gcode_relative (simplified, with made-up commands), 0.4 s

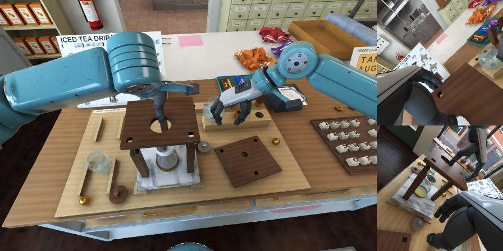R 471 -157 942, 0 0 -100, 25 97 0, 35, tips 15 22 124, 24 72 126, 7 72 126. L 491 37 996, 2 1 -100, -100 -3 -2, 63, tips 15 -7 124, 24 -85 125, 7 -85 125. Base. Camera 158 -7 1320, 63 -6 -78, -10 -100 0

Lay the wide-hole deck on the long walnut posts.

T1 G91 G1 X0.0 Y0.0 Z0.0 A0.0 B0.0 C0.0 S35.0
T2 G91 G1 X0.3 Y0.0 Z-6.9 A0.0 B0.0 C0.0 S47.8
